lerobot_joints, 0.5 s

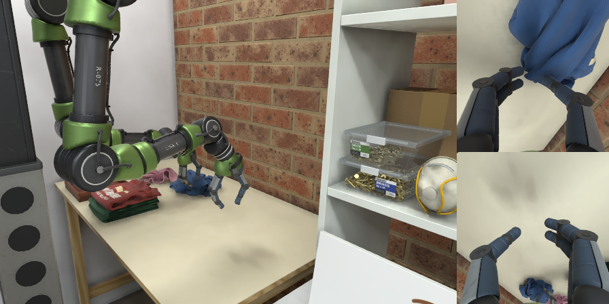R joints -8 -18 117 -20 -64 -148, 411 -206 163, 0 0 -100, -94 34 0, 38, tips 0 -28 146, 12 27 146, -12 27 147. L joints -3 -2 85 -17 -31 -157, 554 214 76, 22 0 -97, 96 16 22, 29, tips 0 24 146, 12 -23 147, -12 -23 147. Torso joints 798. Base. Camera -195 -948 587, 61 75 -27, 77 -63 0
{"right_j1.pos": -8.3, "right_j2.pos": -17.7, "right_j3.pos": 116.6, "right_j4.pos": -19.8, "right_j5.pos": -63.9, "right_j6.pos": -148.4, "right_grip.pos": 30, "right_thumb_x.pos": 0.0, "right_thumb_y.pos": -28.3, "right_thumb_z.pos": 145.6, "right_index_x.pos": 11.5, "right_index_y.pos": 27.0, "right_index_z.pos": 146.4, "right_middle_x.pos": -11.5, "right_middle_y.pos": 26.9, "right_middle_z.pos": 146.8, "left_j1.pos": -3.0, "left_j2.pos": -2.5, "left_j3.pos": 84.5, "left_j4.pos": -16.7, "left_j5.pos": -30.8, "left_j6.pos": -156.6, "left_grip.pos": 23, "left_thumb_x.pos": 0.0, "left_thumb_y.pos": 23.8, "left_thumb_z.pos": 145.6, "left_index_x.pos": 11.5, "left_index_y.pos": -22.6, "left_index_z.pos": 146.9, "left_middle_x.pos": -11.5, "left_middle_y.pos": -22.8, "left_middle_z.pos": 146.8, "t1.pos": 797.6, "forward.pos": 0.0, "left.pos": 0.0, "turn_left.pos": 0.0}

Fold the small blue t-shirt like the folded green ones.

{"right_j1.pos": -8.3, "right_j2.pos": -17.7, "right_j3.pos": 116.6, "right_j4.pos": -19.8, "right_j5.pos": -63.9, "right_j6.pos": -148.4, "right_grip.pos": 30, "right_thumb_x.pos": 0.0, "right_thumb_y.pos": -27.7, "right_thumb_z.pos": 145.8, "right_index_x.pos": 11.5, "right_index_y.pos": 27.1, "right_index_z.pos": 146.3, "right_middle_x.pos": -11.5, "right_middle_y.pos": 27.0, "right_middle_z.pos": 146.7, "left_j1.pos": -3.3, "left_j2.pos": -1.5, "left_j3.pos": 76.0, "left_j4.pos": -23.3, "left_j5.pos": -21.6, "left_j6.pos": -149.1, "left_grip.pos": 24, "left_thumb_x.pos": 0.0, "left_thumb_y.pos": 24.1, "left_thumb_z.pos": 145.7, "left_index_x.pos": 11.5, "left_index_y.pos": -23.0, "left_index_z.pos": 147.0, "left_middle_x.pos": -11.5, "left_middle_y.pos": -23.0, "left_middle_z.pos": 147.0, "t1.pos": 797.6, "forward.pos": 0.0, "left.pos": 0.1, "turn_left.pos": 0.0}
